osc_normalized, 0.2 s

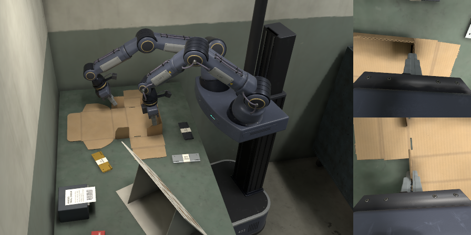R 547 -319 41, -45 11 -88, 22 98 1, 2. L 432 -49 81, -14 4 -99, 21 98 1, 0. Base. Camera 977 1318 1307, -34 -70 -63, -91 41 4

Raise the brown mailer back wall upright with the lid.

[-0.033, 0.015, 0.039, -0.048, -0.208, -0.002, 1.00, 0.000, 0.000, 0.000, 0.000, 0.000, 0.000, 0.99, 0.000, 0.000, 0.000]
